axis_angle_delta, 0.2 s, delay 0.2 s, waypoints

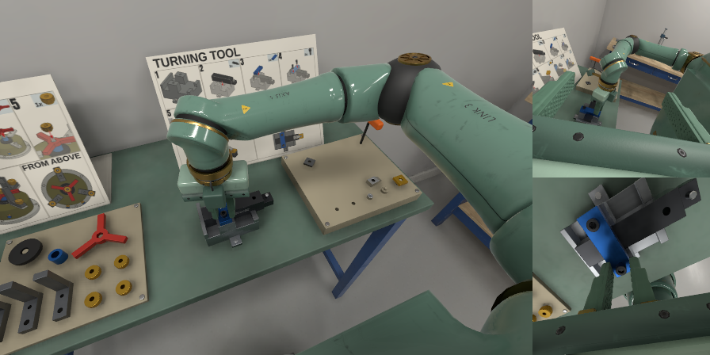R 409 -46 65, 0 -1 -100, -28 -96 1, 22. L 394 228 355, 5 -100 -7, -99 -5 12, 110. Base. Head -21 50. Camera 129 -28 487, 60 -23 -76, -36 -93 0

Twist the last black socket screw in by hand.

right position: 0.0 0.0 0.0; rotation: 0.01 0.01 1.00 54.7
left position: 0.0 -0.1 0.0
base: 0.0 0.0 0.0
